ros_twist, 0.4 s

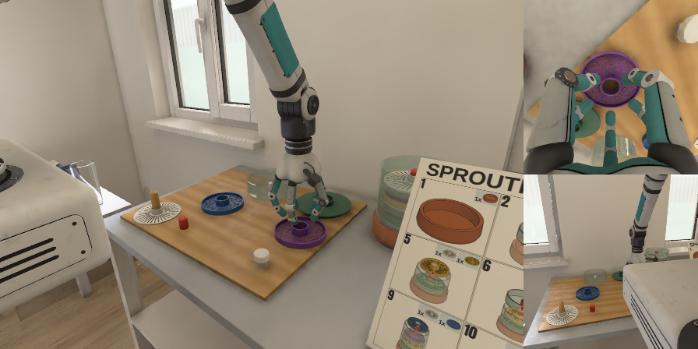R 622 14 74, 0 0 -100, 0 100 0, 61, tips 0 -38 146, 37 -12 147, 23 31 146, -23 31 146, -37 -12 146. Base. Camera 81 -386 434, 67 64 -36, 67 -74 -6

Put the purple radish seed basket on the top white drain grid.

twist: {linear: {x: -0.001, y: 0.000, z: -0.055}, angular: {x: 0.00, y: 0.00, z: 0.00}}
gripper: {position: 0.053}
thumb: {thumb_x: 0.000, thumb_y: 0.010, thumb_z: 0.000}
index: {index_x: -0.009, index_y: 0.002, index_z: 0.000}
middle: {middle_x: -0.005, middle_y: -0.008, middle_z: 0.000}
ring: {ring_x: 0.005, ring_y: -0.008, ring_z: 0.000}
little: {little_x: 0.010, little_y: 0.003, little_z: 0.000}
cmd_vel: {linear: {x: 0.000, y: 0.000}, angular: {z: 0.000}}
